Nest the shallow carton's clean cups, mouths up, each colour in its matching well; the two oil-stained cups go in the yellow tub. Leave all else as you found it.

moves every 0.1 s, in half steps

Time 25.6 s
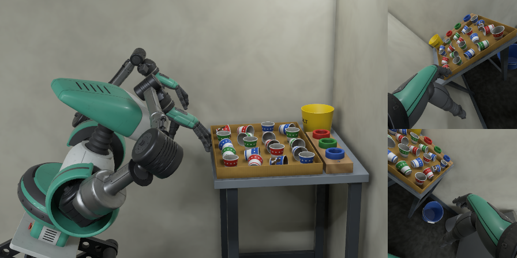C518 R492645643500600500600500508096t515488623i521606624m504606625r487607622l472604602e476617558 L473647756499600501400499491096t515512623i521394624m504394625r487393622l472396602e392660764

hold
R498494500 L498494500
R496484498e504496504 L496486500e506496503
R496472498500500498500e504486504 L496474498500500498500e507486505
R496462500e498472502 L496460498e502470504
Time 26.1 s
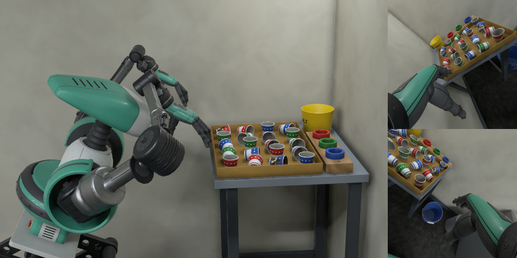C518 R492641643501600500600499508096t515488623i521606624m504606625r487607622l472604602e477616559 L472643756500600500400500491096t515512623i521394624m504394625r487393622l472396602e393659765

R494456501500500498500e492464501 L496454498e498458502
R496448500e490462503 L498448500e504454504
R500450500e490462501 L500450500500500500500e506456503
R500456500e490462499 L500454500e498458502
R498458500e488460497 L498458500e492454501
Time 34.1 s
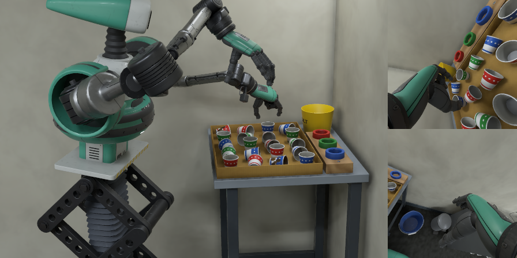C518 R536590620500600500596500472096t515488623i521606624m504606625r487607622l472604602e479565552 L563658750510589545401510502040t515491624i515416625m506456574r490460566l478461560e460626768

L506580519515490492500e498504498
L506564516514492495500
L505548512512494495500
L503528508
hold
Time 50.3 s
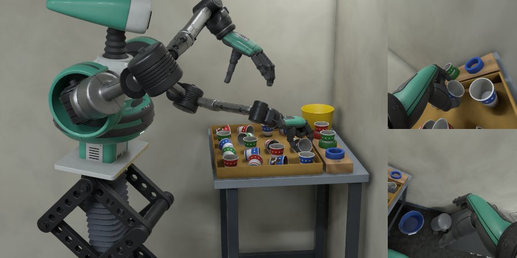C518 R536590620500600500596500472096t515488623i521606624m504606625r487607622l472604602e479566552 L589671708536593513416538462026t515482624i515427625m506456567r490459560l479460554e490638752

L519464492463492488500
L521464492463494488500
L523466492463494488500
L525470491463492488500
L527474491463492488500
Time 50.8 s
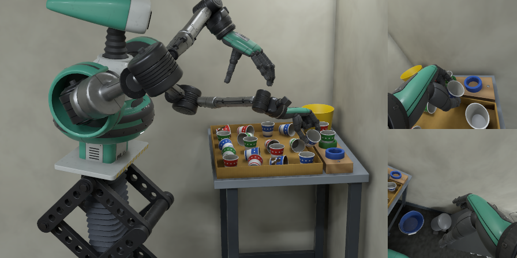C518 R536590620500600500596500472096t515488623i521606624m504606625r487607622l472604602e479566552 L596662704546588484423530444025t515482624i515427625m506456567r490459560l479460554e489639752

L529478489463492488500t500494500i501505500r500499499l500499500
L531482489463492488500
L531486489462494486500
L531490491462494486500t500495499e500518482
L529496491463492488500t500497499i501504499m500500501r500500501e500520478
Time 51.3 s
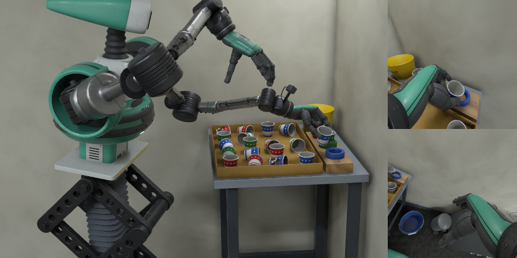C518 R536590620500600500596500472096t515488623i521606624m504606625r487607622l472604602e479566552 L605658701556572460429517431024t515481624i515427626m506456567r490458559l478459554e488644747

L529500489463492488500t499498499i500503499m500500502l501501501e499524472
L525508491465492488500r500501502l501501502
L521512494467492489500t500498500i500502500m500500502r500501502
L517512494471494491500t501494500i501505500
L514508495475496491500m500500499r500500499
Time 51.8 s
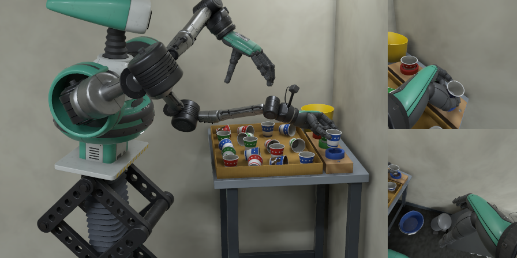C518 R536590620500600500596500472096t515488623i521606624m504606625r487607622l472604602e479566552 L611660698565552444435501424024t514481624i515427626m506456569r490459562l479460556e487650739

L508506497l500500499
L502502500496498498500t500496499
L500498500t500497499i500504499
Lt501498500i500503499m500500501r500500501l500500501
Li500502499m500500502r500500502
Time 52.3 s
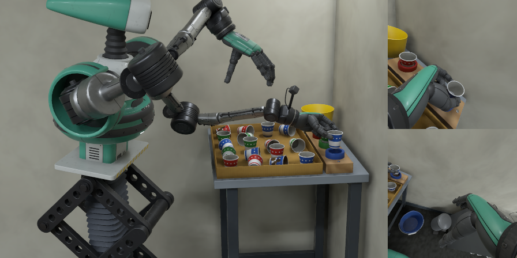C518 R536590620500600500596500472096t515488623i521606624m504606625r487607622l472604602e479566552 L612660698566549443435498424025t514482624i515428625m506456568r490459561l478460555e487652737

Lt501498500i500501500m500500503l501500502
Lt500498500r500500502
Lt500497500i500502500
L500500500t500498500m500500501
L502508498l500500501
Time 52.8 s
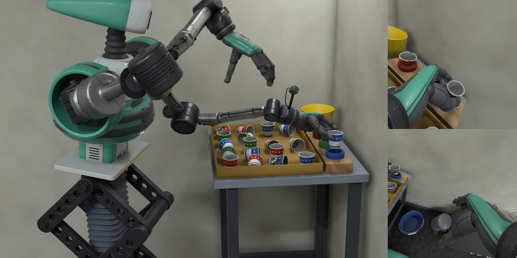C518 R536590620500600500596500472096t515488623i521606624m504606625r487607622l472604602e479566552 L612660698566549443435499424025t515482625i515427625m506457571r490459563l479460557e487652737

L502518496i500502500m500500501r500500501
L502526496
L500532500t500499500i500501500
L500528500i500501500
L498520500t500501500i500500499r500500499
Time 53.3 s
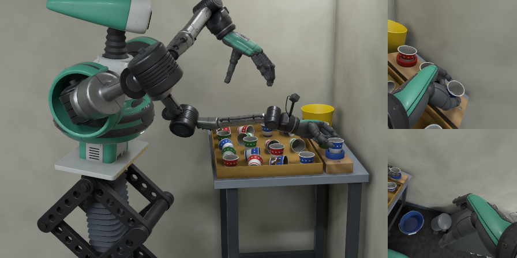C518 R536590620500600500596500472096t515488623i521606624m504606625r487607622l472604602e479566552 L612667697566549443435499424025t515482625i515426626m506457572r490459564l479460558e486654735

L498510500t500501500i500499500
Lt500502500i500498500
Lt500503500i500497500
L500500500t500506500i500494500r500500501
Lt500508500i500491500m500500501l500500501
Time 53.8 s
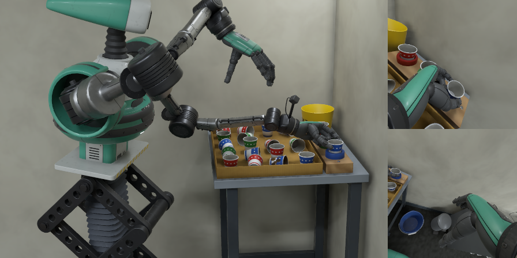C518 R536590620500600500596500472096t515488623i521606624m504606625r487607622l472604602e479566552 L612668697566549443435499424033t515487625i515421625m506457572r490459564l479460558e485654735

Lm500500502r500500502
L498498502
L481496508505500506500l500501501e492490521
L459496516511500513500m500500501e482484538
L443498510516500518500e478484540
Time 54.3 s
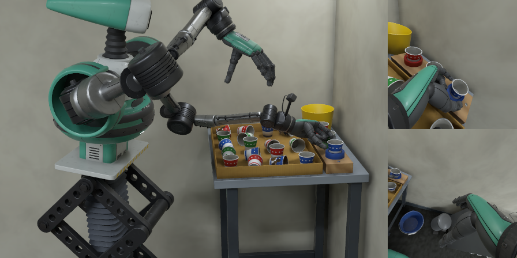C518 R536590620500600500596500472096t515488623i521606624m504606625r487607622l472604602e479565552 L606668699563556446436499423041t515492625i515415625m506457574r490459565l478461559e483652739

L433500497518500520500t500499500r500501501e479488532
L431502479518502522500
L434502467518502522500
L444504462518500520500
L456506464516500516500
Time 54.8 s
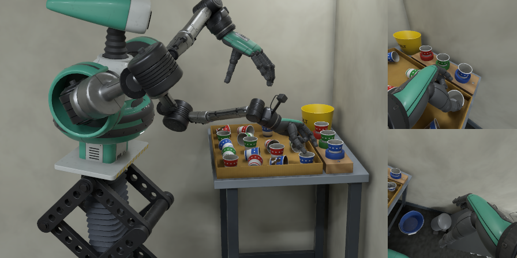C518 R536590620500600500596500472096t515488623i521606624m504606625r487607622l472604602e479566552 L590669693552574457436500423040t515491625i515415625m506457574r490460566l478461559e480651743

L473504477
L491502489502500504500
L498500498
hold
hold
hold
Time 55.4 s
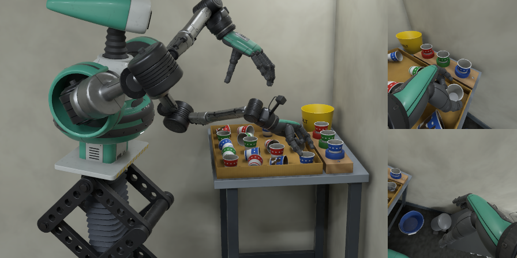C518 R536590620500600500596500472096t515488623i521606624m504606625r487607622l472604602e479566552 L587670691550576459436500423040t515491625i515415625m506457574r490460566l478461559e480652742

L502512500
L502524500t500499500i500502500
L500528498t500493500i500508500
L500522498t500490500i500511500
L498514500t500499500i500501500
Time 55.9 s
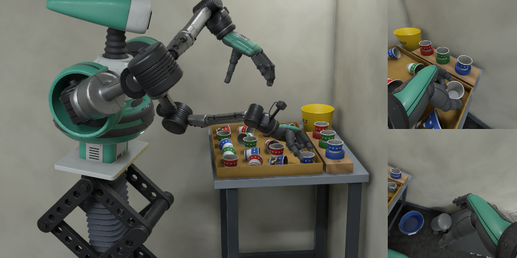C518 R536590620500600500596500472096t515488623i521606624m504606625r487607622l472604602e479566552 L587675691549576458436500423031t515486625i515422626m506457574r490460566l478461559e479653741

Lt501495499i501505499m500500498r500499498l501499499
Lt501495499i501506499m500500497r500500497l501500497
Lm500500497r500500497l501500497
Lt500495500i500505500m500500497r500500497l500500497
Li500505500m500500497r500500497
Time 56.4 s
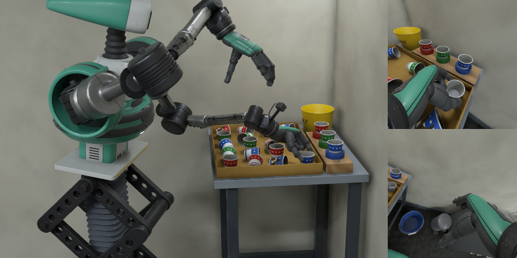C518 R536590620500600500596500472096t515488623i521606624m504606625r487607622l472604602e479566552 L587675691549576459436500423027t515483624i515425625m506456570r490460562l479461556e479653741

L502494500t500494500m500500497l500499498e507494505
L510474503t500494499i500506499m500500497r500499498
L521450506
L533430509498502500500
L541422510t500494499i501506499r499499499l500499499
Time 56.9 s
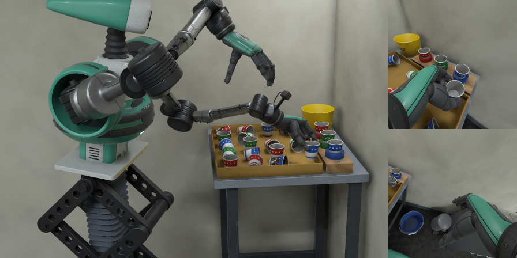C518 R536590620500600500596500472096t515488623i521606624m504606625r487607622l472604602e479566552 L593664693549576458435499424026t515482624i515426625m506456567r490459560l479460554e484651741

L547422511e552476495
L554428513500500498500e553474490
L558448514e549476487
L560468514
L554488513498500500500
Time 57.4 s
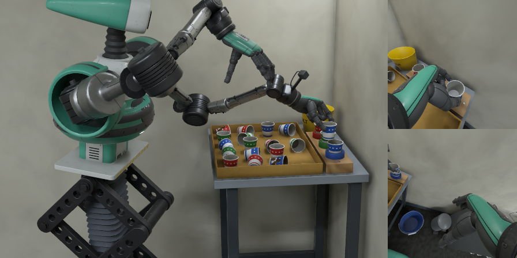C518 R536590620500600500596500472096t515488623i521606624m504606625r487607622l472604602e479565552 L608651696549576457435499424025t515481624i515427625m506456567r490458559l478459554e497645738

L545500509
L527502507500500498500
hold
hold
L498500500
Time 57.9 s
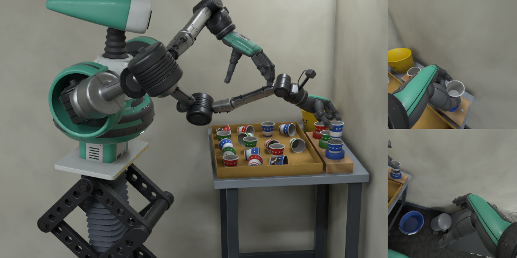C518 R536590620500600500596500472096t515488623i521606624m504606625r487607622l472604602e479565552 L612651697550575457435500424024t515481624i515427625m506456567r490458559l478459554e501644736

hold
hold
L498512500
L498524500
L498538500
L500546500t500496500i500504500
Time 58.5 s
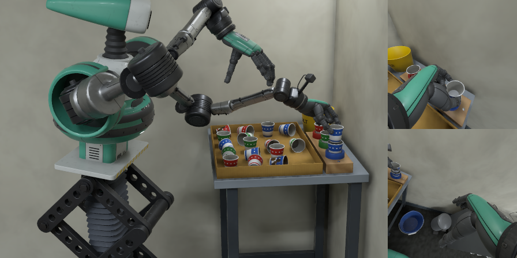C518 R536590620500600500596500472096t515488623i521606624m504606625r487607622l472604602e479565552 L612656697550575457435500424024t515481624i515427625m506456567r490458559l478459554e499645735

L500550500t500499500i500501500
L500540500t500501500i500499500
L500524500t500501500i500499500
Lt500502500i500498500
Lt500503500i500497500
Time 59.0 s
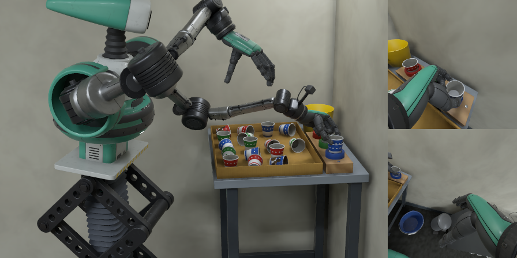C518 R536590620500600500596500472096t515488623i521606624m504606625r487607622l472604602e479565552 L612664697550575457435500424027t516483624i515425625m506456567r490458559l478459554e497647735

Lt500506500i500493500m500500501r500500501l500500501
Lt500510500i500489500m500500504r500501503l501502503
Lt500507500i500492500m500500505r500502503l500501504
Lt499500500i499500500m500500505r500502503l500500502
L494496505506502501500t500498500i500502500r500500502l500500502
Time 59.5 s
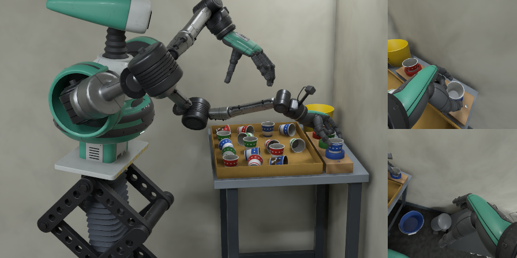C518 R536590620500600500596500472096t515488623i521606624m504606625r487607622l472604602e479565552 L612664697550575457435499424040t515491624i515415625m506457572r490460563l478460557e497647735

L485494512516504500500t500498500m500500502r500500502e496488521
L476492519526508501500r500500502
L468494525532510503500m500500501r500500502l501500501
L461496530537510504500
L458496537539512504500
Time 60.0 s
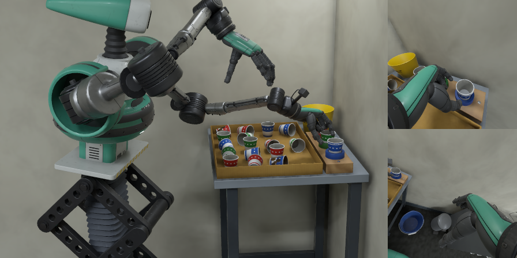C518 R536590620500600500596500472096t515488623i521606624m504606625r487607622l472604602e479565552 L605663703546585473430516430037t515489624i515417625m506457574r490460566l479460559e494644742

L456500541539512504500l500501501
L454506545536512502500
L457510547536510502500
L457514547539510504500e471460551
L459518547539512504500
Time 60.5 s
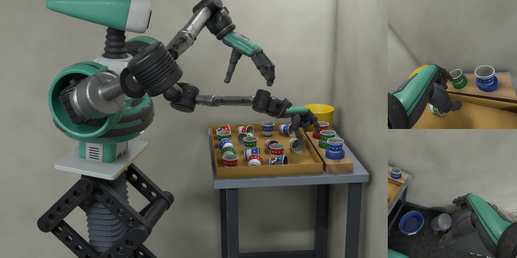C518 R536590620500600500596500472096t515488623i521606624m504606625r487607622l472604602e479566552 L592666717542591502422537450037t515489624i515417625m506457574r490460566l478461560e485633758

L463522546539512504500
L466520544538510502500
L470520539536510502500
L475518533532510503500
L481514528526508503500
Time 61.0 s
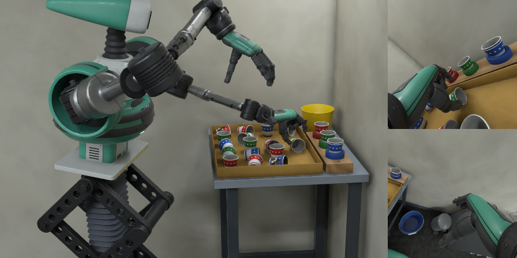C518 R536590620500600500596500472096t515488623i521606624m504606625r487607622l472604602e479566552 L585671728542587525418548470037t515489624i515417625m506457574r490460566l478461560e480626764

L488510517518504502500
L495504507
hold
L500498500500500500500
hold
hold
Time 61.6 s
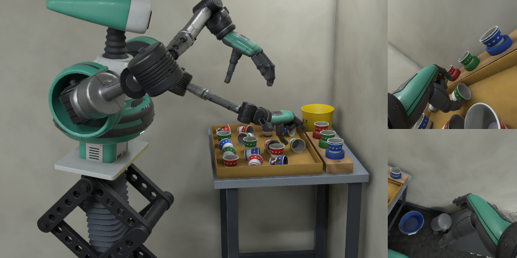C518 R536590620500600500596500472096t515488623i521606624m504606625r487607622l472604602e479566552 L583672730542585531417550476037t515489624i515417625m506457574r490460566l478461560e480624765

L504510502
L511522505
L515528505
L517528504t500497500i500503500
L512524503t500495500i500505500
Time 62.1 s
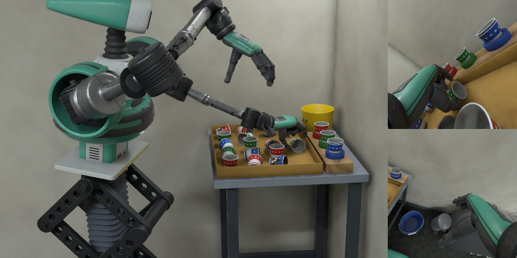C518 R536590620500600500596500472096t515488623i521606624m504606625r487607622l472604602e479566552 L586678731542586531416549476035t515488624i515419625m506457574r490460566l478461560e480629763

L508514501i500505500
L504506502t500496500i500505500
L500502500t500496500i500505500
hold
Lt500499500i500502500
L500500500t500496499i500505499m500500498r500499498l501499498
Lm500500497r500500497
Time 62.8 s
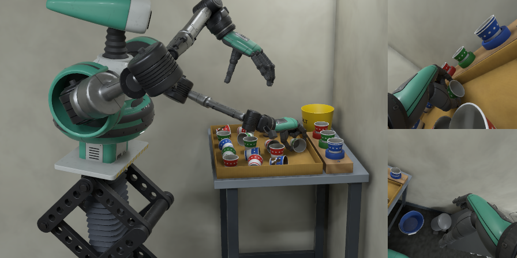C518 R536590620500600500596500472096t515488623i521606624m504606625r487607622l472604602e479566552 L587679731542585531417550476028t515483624i515424625m506457574r490460565l479461559e480630762

L500498500t500494499i500506499m500500497r500500497l501500497
L498490500492498497500i501506500m500500497r500500497l500500498
L498482500481496492500t500495500m500500497r500500497l500500498e495484511
L498474498473494489500t500494500m500500497l500500498e491482513
L500468500469492487500m500500497r500499498l500499498e489482513
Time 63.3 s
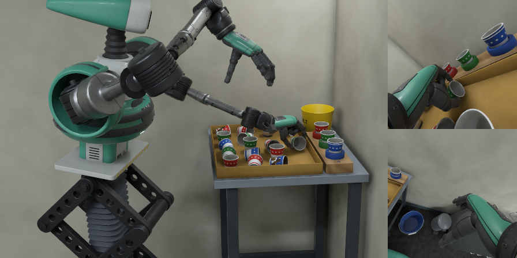C518 R536590620500600500596500472096t515488623i521606624m504606625r487607622l472604602e479566552 L587676731545586522420550468026t515482624i515426626m506457569r490460561l479460555e479628764

L504464498466490485500e489488509
L510462497464490484500i500506499m500499499l500499499
L514460497464490484500
L518460496464492486500
L522458496464492486500
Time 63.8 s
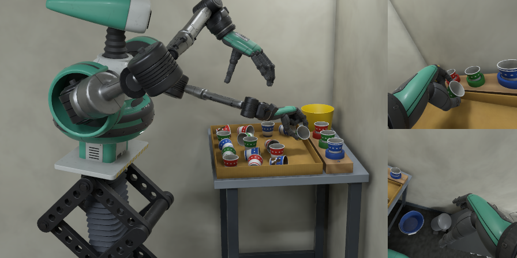C518 R536590620500600500596500472096t515488623i521606624m504606625r487607622l472604602e479565552 L590666729556583499430546445025t515482624i515427625m506456567r490459560l478459554e476627765

L524458496464490484500i501504499r500499500
L526460495464490484500t501496500e501520490
L527462493464492484500m500500501
L527464493464492484500t500495500i500504500
L527468493464490484500t500494499
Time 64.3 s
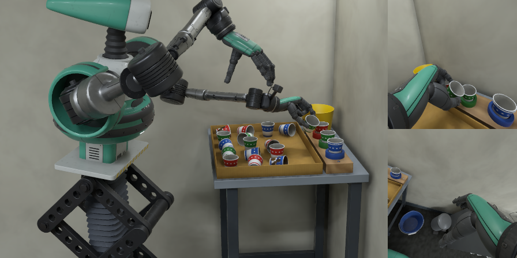C518 R536590620500600500596500472096t515488623i521606624m504606625r487607622l472604602e479566552 L598655727567570478441533427025t515481625i515427625m506456567r490458560l478459554e477633761

L529474493464490486500i500505500
L529480493466492485500t500496499i500504499
L527488491466492483500t500498500r500500501l501501501
L527496491464490484500i501503500m500501502l501501502e508538463
L525504491464490484500t500498500i501502500r500501502
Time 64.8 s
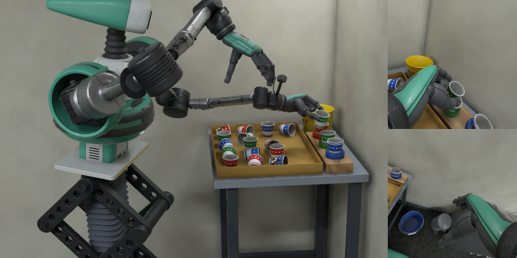C518 R536590620500600500596500472096t515488623i521606624m504606625r487607622l472604602e479565552 L607650724579548463452512413025t515481625i515427625m506456569r490459561l479460555e480645751

L523508492466492485500t500498500m500501503r500501502l500500502
L517510494471492487500i500501500m500500502r500501502
L514510497477494490500t500499500m500500502r500500502l500500502
L508506497487496493500
Lm500500501l500501501
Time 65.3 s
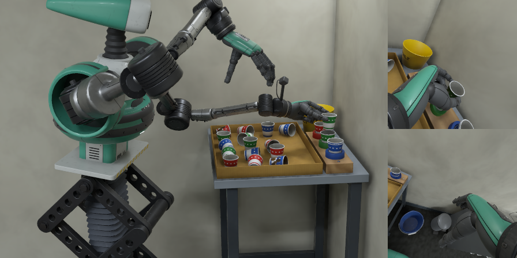C518 R536590620500600500596500472096t515488623i521606624m504606625r487607622l472604602e479565552 L611652722585534459457498410025t515482625i515426626m506457571r490459564l479460558e480651744

Lm500500501r500500501
hold
hold
L494504501500500498500m500500501l501500501
L492512501501500494500
L494524501
